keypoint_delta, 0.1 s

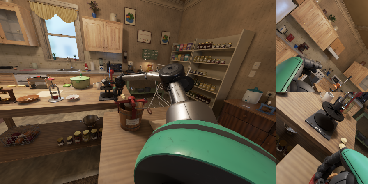R -155 328 670, -2 100 -1, -35 0 94, 12, tips 15 32 124, 23 56 124, 7 61 125, -10 40 60, -21 40 54. L -558 142 -66, -45 -9 89, 85 25 46, 96, tips 15 12 123, 21 -106 124, 4 -106 125, -13 -107 122, -28 -104 102. Base. Head -60 18. Camera 1386, 2 35 94, 100 -7 0

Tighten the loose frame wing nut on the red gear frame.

R512501498465499516491499497t502507498i500500500m499497498r500501497l500501498 L500500500499500500499500500 B500500500 E501500
